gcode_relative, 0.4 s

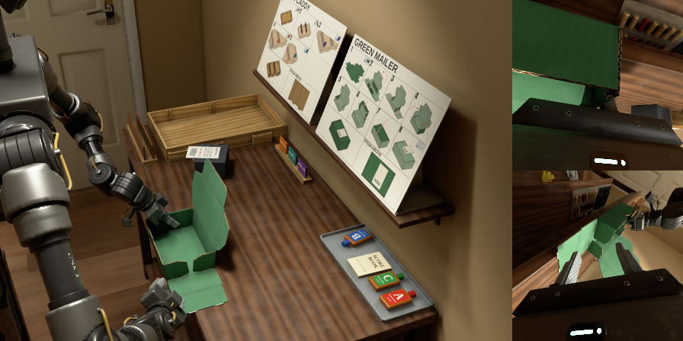R 327 -163 851, 36 85 -38, -50 52 69, 64. L 420 171 810, 60 1 -80, -1 100 0, 9. Base. Camera 131 -1293 1969, 30 78 -55, 93 -36 0

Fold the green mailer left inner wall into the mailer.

T1 G91 G1 X-13.7 Y-29.1 Z-46.5 A3.5 B10.4 C-11.0 S64.0
T2 G91 G1 X0.0 Y0.0 Z0.0 A0.0 B0.0 C0.0 S5.6
